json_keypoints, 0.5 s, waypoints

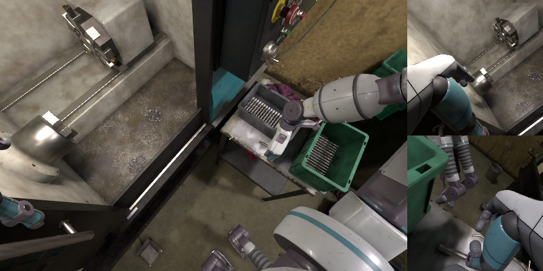R 336 -476 47, 2 -7 -100, -23 97 -7, 10, tips 24 37 133, 26 79 135, 8 54 93. L 585 140 646, 0 0 -100, -100 0 0, 119, tips 21 14 152, 30 -130 154, 6 -130 154. Camera 359 -36 927, 28 -26 -92, -68 -73 0
{"right": {"points": [334.1, -467.5, 167.0, 339.5, -490.4, 48.4, 332.8, -461.6, 46.3], "thumb": [24.2, 36.7, 133.1], "index": [26.2, 79.4, 135.2], "middle": [8.4, 54.3, 93.3]}, "left": {"points": [584.9, 139.9, 766.0, 515.3, 139.8, 646.0, 654.3, 139.9, 646.0], "thumb": [21.5, 13.7, 151.9], "index": [29.9, -129.6, 153.6], "middle": [5.8, -130.1, 154.5]}}

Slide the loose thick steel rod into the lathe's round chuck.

{"right": {"points": [350.3, -473.8, 130.1, 357.3, -506.9, 14.0, 351.6, -478.3, 9.2], "thumb": [24.1, 36.9, 133.1], "index": [26.2, 79.4, 135.1], "middle": [8.3, 54.3, 92.6]}, "left": {"points": [585.0, 139.8, 766.0, 515.4, 139.7, 646.0, 654.4, 139.8, 645.9]}}
